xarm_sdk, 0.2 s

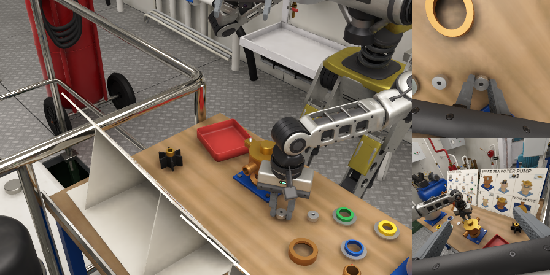R 423 -97 339, 73 61 -29, 64 -77 -1, 110. L 591 238 20, 0 0 -100, 56 -83 0, 25. Base. Camera 1190 721 777, -50 -63 -59, -78 63 -1
right.set_servo_cartesian([423.3, -96.7, 338.9, -178.1, -73.1, 37.9])
right.set_gripper_position(850)
left.set_servo_cartesian([590.6, 237.7, 19.6, -180.0, 0.0, 34.2])
left.set_gripper_position(191)
base.move(0.0, 0.0, 0.0)

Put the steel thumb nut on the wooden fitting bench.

right.set_servo_cartesian([423.2, -96.7, 338.9, -178.1, -73.1, 37.9])
left.set_servo_cartesian([590.5, 237.7, 16.6, -180.0, -0.1, 34.2])
left.set_gripper_position(0)
